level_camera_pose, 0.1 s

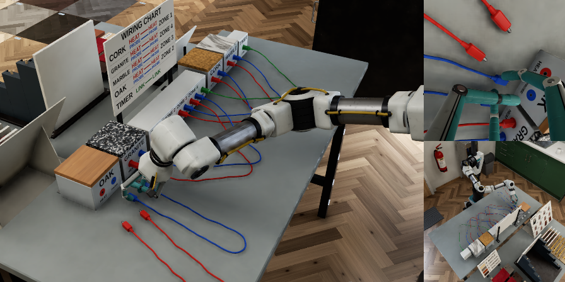R -192 909 908, -37 89 26, -74 -45 50, 38, tips 0 37 173, 17 10 200, -17 10 200. Base. Camera 936, 0 62 78, 100 0 0
R452727477463589526426455550038t500500500i500500500m500500500 B500500500

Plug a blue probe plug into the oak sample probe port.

R452731477463589526426454550038t500500499m501500500
